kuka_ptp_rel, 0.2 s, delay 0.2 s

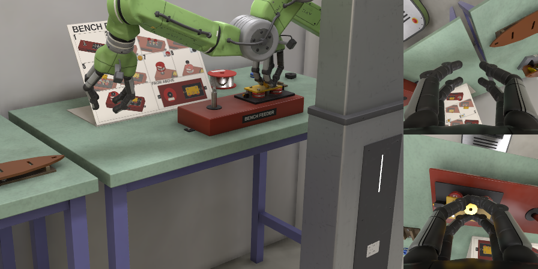R joints -25 -44 58 100 117 152 41, 309 -92 100, 0 0 -100, -18 98 0, 0, tips 19 -4 146, 18 4 145, -18 4 146, -18 -3 144. L joints 78 -49 79 85 155 133 -56, 243 480 157, 41 4 -91, 42 88 22, 30, tips 18 23 146, 18 -23 146, -18 -23 147, -18 23 147. Torso joints 798. Base. Camera -1003 1163 569, 75 -58 -33, -61 -79 0

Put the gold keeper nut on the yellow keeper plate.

R: PTP_REL {A1 0.05, A2 1.74, A3 -2.77, A4 1.56, A5 -1.17, A6 1.38, A7 22.21}
L: PTP_REL {A1 -0.04, A2 0.05, A3 -0.35, A4 0.07, A5 0.23, A6 -0.41, A7 0.20}
L: GRIP(30.0)
SET_torso({t1 2.0})
